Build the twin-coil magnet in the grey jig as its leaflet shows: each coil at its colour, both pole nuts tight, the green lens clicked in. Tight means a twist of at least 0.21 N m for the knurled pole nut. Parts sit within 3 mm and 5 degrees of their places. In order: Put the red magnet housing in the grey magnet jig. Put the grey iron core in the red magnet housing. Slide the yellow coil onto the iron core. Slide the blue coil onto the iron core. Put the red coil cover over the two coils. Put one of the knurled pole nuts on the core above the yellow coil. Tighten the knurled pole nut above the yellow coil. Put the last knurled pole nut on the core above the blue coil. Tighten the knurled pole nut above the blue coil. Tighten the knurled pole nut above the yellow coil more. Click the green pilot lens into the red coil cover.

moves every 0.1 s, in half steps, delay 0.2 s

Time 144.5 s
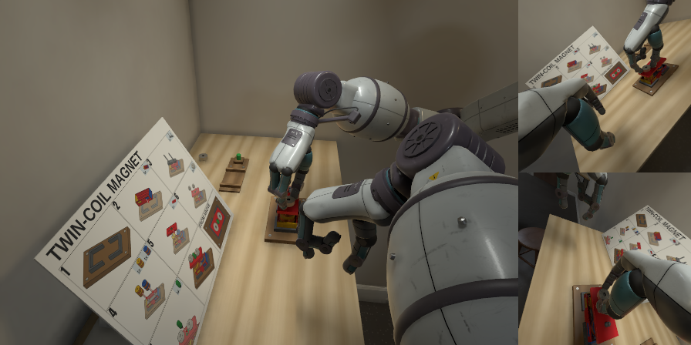C533 R519621412500600500427500432011t521536653i523582655m509554585e636607465 L531606351500600500590500457029t522476654i522408655m509446592e538558225

R501500498502608501500
R500500500502614501500m500501497
R500500500504616500500
R500500500504614500500
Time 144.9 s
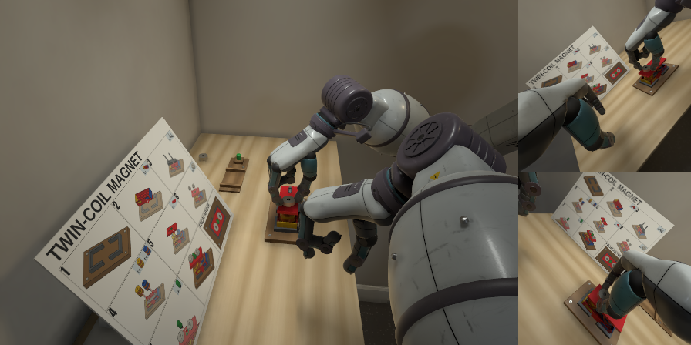C533 R519621411500600499400500501011t521537653i524582655m509554581e638619451 L531606351500600500590500457029t522476654i522408655m509446592e538558225

R501500498505606499500
R501500498505584499500
R501500498504558498500e455512431
R502500501504530498500
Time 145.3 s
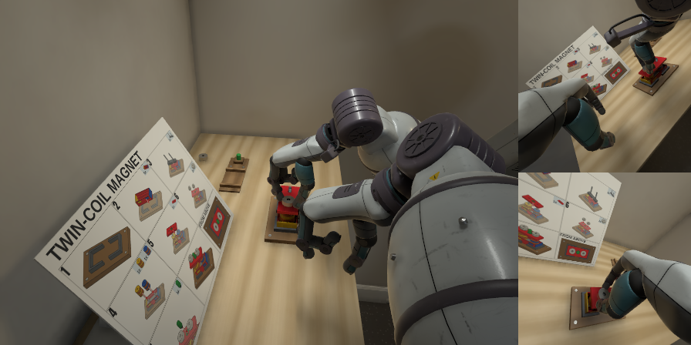C533 R519621411499600500430499571011t522536653i524582654m509555579e628627429 L531606351500600500590500457029t522476654i522408655m509446592e538558225

R502500501504512498500
hold
hold
R499500502500484500500t500507499i500494499m500501499
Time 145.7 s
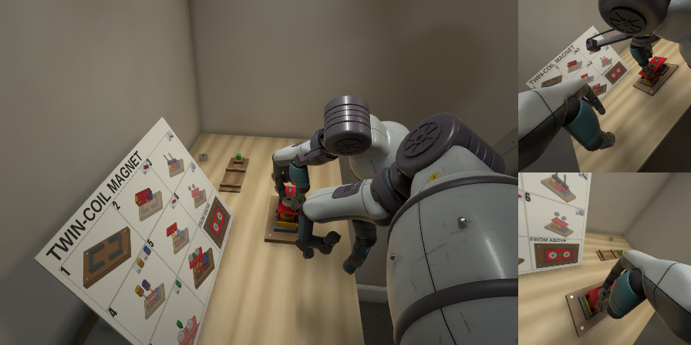C533 R519621411499600501445499584011t522536653i524582654m509555579e624628424 L531606351500600500590500457029t522476654i522408655m509446592e539557225

R499500502500462500500t500502500i500498500m500501500
R501498503500428500500t500499500i501500500m500499500
R501498503500398500500i501501500m500499501
R501500503499384502500t500499500i500501500e563458620
